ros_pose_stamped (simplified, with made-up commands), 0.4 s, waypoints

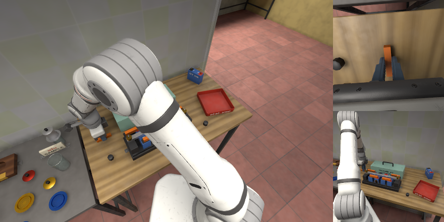R 294 499 769, 1 0 -100, 78 63 1, 13. Base. Head 8 53. Camera -3 160 1410, 60 9 -79, 14 -99 0
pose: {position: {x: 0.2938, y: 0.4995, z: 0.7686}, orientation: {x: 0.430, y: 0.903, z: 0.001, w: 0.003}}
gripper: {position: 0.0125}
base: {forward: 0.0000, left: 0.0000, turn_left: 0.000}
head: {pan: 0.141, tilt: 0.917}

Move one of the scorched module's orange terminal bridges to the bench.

pose: {position: {x: 0.2941, y: 0.4986, z: 0.7673}, orientation: {x: 0.429, y: 0.903, z: -0.001, w: -0.001}}
gripper: {position: 0.0275}
base: {forward: -0.0001, left: 0.0000, turn_left: 0.000}
head: {pan: 0.139, tilt: 0.916}
